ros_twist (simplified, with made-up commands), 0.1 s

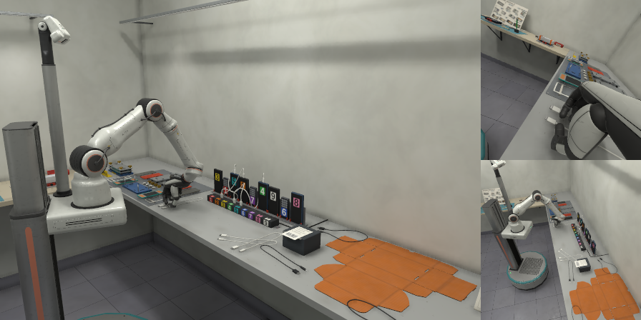R 432 372 788, -27 3 -96, -28 95 10, 4, tips 25 48 154, 26 85 156, 9 62 105, -14 57 94, -30 56 84. Base. Camera 106 -1652 1538, 34 91 -24, 94 -35 -1

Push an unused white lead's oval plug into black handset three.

twist: {linear: {x: 0.001, y: -0.003, z: -0.023}, angular: {x: 0.00, y: 0.00, z: 0.00}}
gripper: {position: 0.004}
thumb: {thumb_x: 0.000, thumb_y: 0.000, thumb_z: 0.000}
index: {index_x: 0.000, index_y: 0.000, index_z: 0.000}
middle: {middle_x: 0.000, middle_y: 0.000, middle_z: 0.000}
ring: {ring_x: 0.000, ring_y: 0.000, ring_z: 0.000}
little: {little_x: 0.000, little_y: 0.000, little_z: 0.000}
cmd_vel: {linear: {x: 0.000, y: 0.000}, angular: {z: 0.00}}
